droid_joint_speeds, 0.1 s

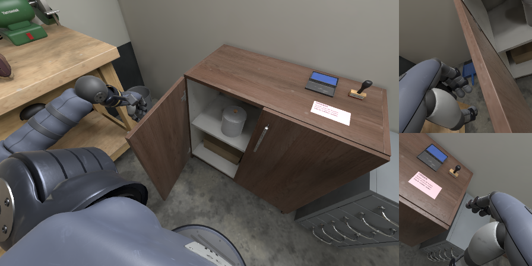R joints 107 51 -66 104 80 -101 50, 520 -235 1070, 0 0 -100, 100 0 0, 96, tips 15 -12 123, 21 106 124, 4 106 125, -13 107 122, -28 104 102. L joints -47 53 54 130 57 -72 25, 348 489 769, 1 -2 -100, -96 -29 0, 23, tips 15 -28 124, 21 -65 125, 4 -66 126, -12 -66 121, -28 -68 109. Torso joints 518. Camera 112 43 1223, 51 35 -78, 56 -83 0

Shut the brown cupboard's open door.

[0.00, 0.01, 0.00, 0.01, 0.00, 0.00, 0.01, 0.00, 0.000, 0.000, 0.000, 0.000, 0.000, 0.000, 0.000, 0.000, 0.000, 0.000, 0.000, 0.000, 0.000, 0.000, 0.000, 0.02, -0.03, -0.03, 0.01, -0.05, -0.01, -0.04, 0.77, 0.000, 0.000, 0.000, 0.000, 0.000, 0.000, 0.000, 0.000, 0.000, 0.000, 0.000, 0.000, 0.000, 0.000, 0.000, 0.001]
